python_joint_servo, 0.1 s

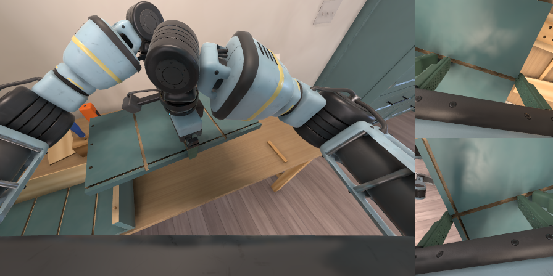R joints 110 3 -69 101 78 -107 157, 428 63 282, 17 9 -98, 88 43 19, 110. L joints 111 20 -64 72 89 -115 -11, 559 128 284, -18 -7 -98, 88 44 -19, 110. Torso joints 420. Base. Head 0 50. Camera 184 -1 563, 64 0 -77, 0 -100 0
right.servo_j([1.919, 0.055, -1.197, 1.756, 1.356, -1.874, 2.732])
right.gripper.move(0.110)
left.servo_j([1.932, 0.347, -1.114, 1.250, 1.555, -2.006, -0.187])
left.gripper.move(0.110)
torso.move(0.420)
base.move(0.000, 0.000, 0.000)
head.move(0.000, 0.873)

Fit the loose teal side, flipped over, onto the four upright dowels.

right.servo_j([1.925, 0.060, -1.199, 1.760, 1.298, -1.840, 2.732])
right.gripper.move(0.109)
left.servo_j([1.917, 0.341, -1.096, 1.266, 1.613, -2.021, -0.162])
base.move(0.000, 0.011, 0.076)
